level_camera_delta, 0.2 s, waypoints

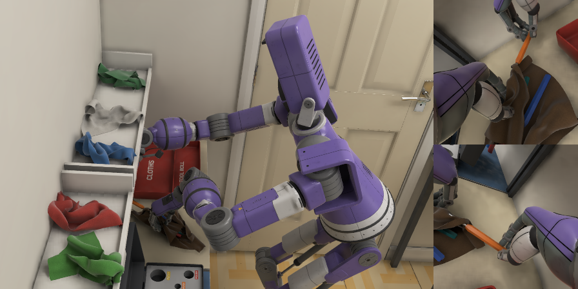R -206 1244 1343, 0 100 0, -52 0 -85, 7, tips 15 35 125, 21 57 126, 4 57 126, -13 52 122. L -70 1273 1253, 0 100 0, 97 0 23, 10, tips 15 -33 124, 21 -60 125, 4 -57 126, -13 -60 122. Base. Camera 1305, 6 59 80, 100 -9 0

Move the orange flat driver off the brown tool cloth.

R500500500500500500493t500516495i499489496m500497498r500499499 L500500500500500500492t500495500i500505500m500506500r500505500 B500500500
